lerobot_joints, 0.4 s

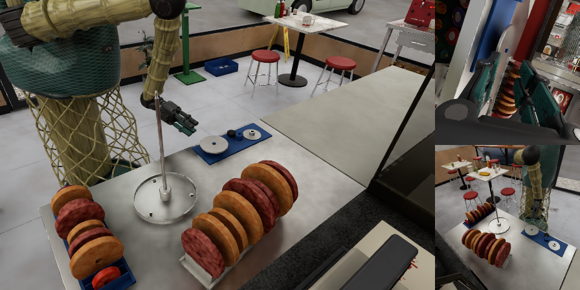R joints 108 -14 26 129 -147 -102 84, 594 -8 78, 96 -13 -27, 26 -4 96, 32. Torso joints 685. Camera 1090 -871 744, -31 73 -60, 90 42 5
{"j1.pos": 108.0, "j2.pos": -14.4, "j3.pos": 25.6, "j4.pos": 129.0, "j5.pos": -146.9, "j6.pos": -102.1, "j7.pos": 84.0, "grip.pos": 28, "t1.pos": 684.8}

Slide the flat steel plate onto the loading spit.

{"j1.pos": 106.4, "j2.pos": -15.8, "j3.pos": 25.1, "j4.pos": 127.0, "j5.pos": -146.1, "j6.pos": -104.1, "j7.pos": 84.2, "grip.pos": 28, "t1.pos": 685.0}
